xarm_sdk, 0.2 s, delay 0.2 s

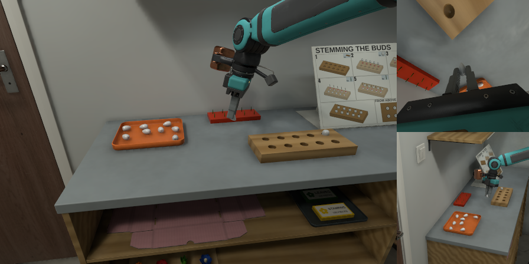R 681 41 892, 15 15 -98, -70 71 0, 15. Camera 107 411 1155, 82 -37 -43, -42 -91 -3
arm.set_servo_cartesian([680.9, 41.4, 892.3, 179.8, 12.4, -135.5])
arm.set_gripper_position(116)

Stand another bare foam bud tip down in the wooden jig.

arm.set_servo_cartesian([615.2, -68.6, 891.9, 180.2, 33.2, -159.2])
arm.set_gripper_position(106)
